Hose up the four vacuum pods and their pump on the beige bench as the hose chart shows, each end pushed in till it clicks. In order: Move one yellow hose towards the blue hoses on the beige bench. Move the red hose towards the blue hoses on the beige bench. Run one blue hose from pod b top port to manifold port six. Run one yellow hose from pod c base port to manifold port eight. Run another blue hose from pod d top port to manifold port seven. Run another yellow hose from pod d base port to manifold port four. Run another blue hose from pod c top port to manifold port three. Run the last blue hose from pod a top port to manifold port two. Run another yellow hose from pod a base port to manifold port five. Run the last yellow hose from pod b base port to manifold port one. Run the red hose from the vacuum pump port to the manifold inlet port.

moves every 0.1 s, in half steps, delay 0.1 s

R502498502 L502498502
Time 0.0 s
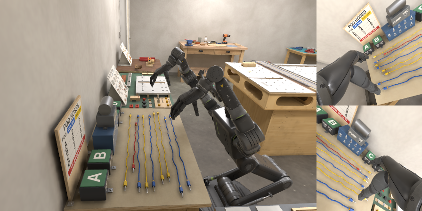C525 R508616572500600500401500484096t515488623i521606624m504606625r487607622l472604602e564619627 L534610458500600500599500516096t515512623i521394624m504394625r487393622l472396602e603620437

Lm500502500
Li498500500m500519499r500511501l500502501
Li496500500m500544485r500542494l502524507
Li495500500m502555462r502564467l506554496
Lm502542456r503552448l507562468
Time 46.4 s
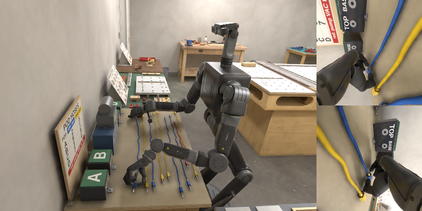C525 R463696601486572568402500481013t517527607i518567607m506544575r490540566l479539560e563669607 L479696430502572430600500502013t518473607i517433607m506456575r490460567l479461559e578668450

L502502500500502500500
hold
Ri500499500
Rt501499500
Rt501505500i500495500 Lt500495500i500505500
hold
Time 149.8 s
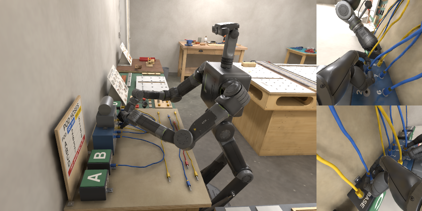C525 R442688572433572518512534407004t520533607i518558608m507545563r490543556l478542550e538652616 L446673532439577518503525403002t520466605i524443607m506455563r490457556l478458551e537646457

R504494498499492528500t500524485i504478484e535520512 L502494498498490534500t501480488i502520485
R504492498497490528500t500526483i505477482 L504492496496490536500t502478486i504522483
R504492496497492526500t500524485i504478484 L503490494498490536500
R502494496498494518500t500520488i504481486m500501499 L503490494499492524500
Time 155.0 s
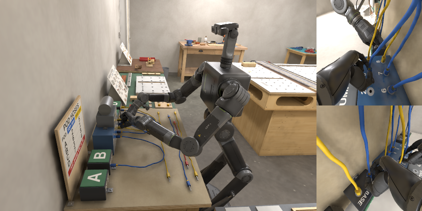C525 R442687572416554511511535407003t518534607i518559609m506545562r490543556l478541551e547657621 L445672533416554510505525403003t517466607i519441609m507455563r490458556l478458551e547655457

R488494497500498500500 L487494492500502502500
R478492496500496500500 L477494489500504502500
R472494495500496500500 L471498487500504502500
R466496496 L465500486
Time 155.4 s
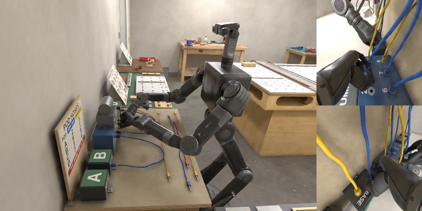C525 R441687572417555509512535407003t519534606i519559608m506545562r490543556l478541551e545656620 L444671532416553511502524403003t520466606i519441608m507455563r490457556l478458551e545653456

R460496495500498502500 L459502485
R456498497 L455502485500500502500
R458498495 L459502485
R468498496 L468502484
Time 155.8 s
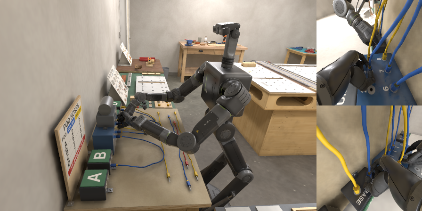C525 R438687572417555508514535407003t520534606i519559607m506545562r490543556l478541551e542655618 L441671532416553513500524403003t521466606i519441608m507455563r490457556l478458551e541649455

hold
hold
hold
hold
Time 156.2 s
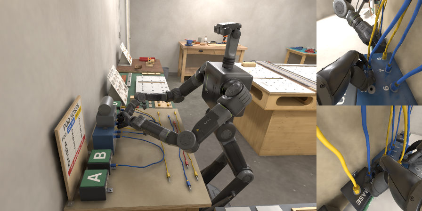C525 R437687572417555508514535407003t521534606i519559607m506545562r490543556l478541551e541654617 L440671532416552513500524403003t522466605i519441608m507455563r490457556l478458551e539647455

R484498498500500500500t499519489i503482489 L483500490t499481489i503519488
R496496500t499507497i501493497 L495498493t499493497i501508497
R500496498t500499500i500500501 L500496496500500500500t500501500i499500500
R502498498t500498500i500501500 L502496496t500502500i500499500
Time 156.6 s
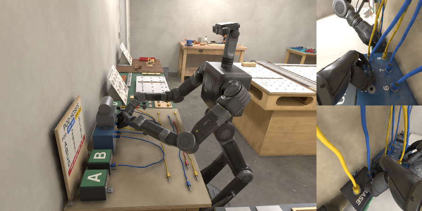C525 R437687571417555508514535407003t522533606i519559607m506545562r490543556l478541551e541654618 L440671532416552512501524403003t522466605i519441608m507455563r490457556l478458551e540648455

R502498498t500497500i500502500 Lt500503501i500498500
R504496498i500503500 Lt500503500i500498500
R504494498t499495500i499506500m500499502r500499501l500499501 L506496499t499506501i499494499m500500502r500501501l500501501
R508488499500502500500t497495500i499506500m500499506r500499502 L510490499t497504500i499494499m500501506r500501502l500500503
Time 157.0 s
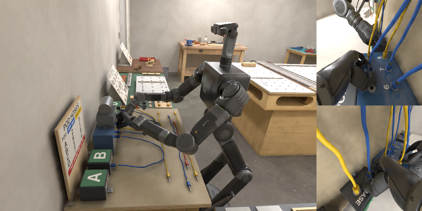C525 R437687571417555508514535407008t522530606i519561608m506545562r490543556l478541551e542655619 L440671531416552512501524403008t522469606i518438608m507455563r490457556l478458551e541649455

R526466503498508500500t497497500r500498506l500499504 L530472499500494498500r500502506l500501503e531532510
R550444506496518500500t497500500i499502500m500500506r500499504l501499504 L553454494500484496500t497500500i500499500m500500506r500501504l501502506
R567440512492532501500m500500506r500497504l501499506e553526512 L571452482501468494500m500500506r500501507l501501504
R573448516490542503500r500499505e563538497 L575462464501454492500r500501505l500500503
